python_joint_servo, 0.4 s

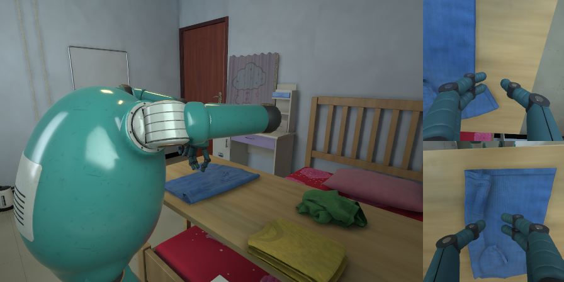R joints 95 41 -72 116 89 -89 8, 360 -27 929, -1 0 -100, 5 100 0, 26, tips 0 -22 145, 12 21 147, -12 21 146. L joints 97 65 -82 108 95 -79 -30, 457 188 927, 0 0 -100, 4 100 0, 24, tips 0 21 146, 12 -20 147, -12 -20 147. Torso joints 463. Base. Camera -298 -691 1273, 72 65 -24, 67 -74 1
right.servo_j([1.652, 0.719, -1.259, 2.031, 1.548, -1.560, 0.132])
right.gripper.move(0.026)
right.move_thumb(0.000, -0.022, 0.145)
right.move_index(0.012, 0.021, 0.147)
right.move_middle(-0.012, 0.021, 0.146)
left.servo_j([1.690, 1.136, -1.435, 1.880, 1.659, -1.386, -0.519])
left.gripper.move(0.024)
left.move_thumb(0.000, 0.021, 0.146)
left.move_index(0.012, -0.020, 0.147)
left.move_middle(-0.012, -0.020, 0.147)
torso.move(0.463)
base.move(0.000, 0.000, 0.000)

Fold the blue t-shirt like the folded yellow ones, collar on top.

right.servo_j([1.684, 0.550, -1.305, 2.052, 1.510, -1.545, 0.323])
right.move_thumb(0.000, -0.022, 0.146)
right.move_middle(-0.012, 0.020, 0.147)
left.servo_j([1.678, 1.028, -1.437, 1.583, 1.661, -1.392, -0.711])
torso.move(0.462)
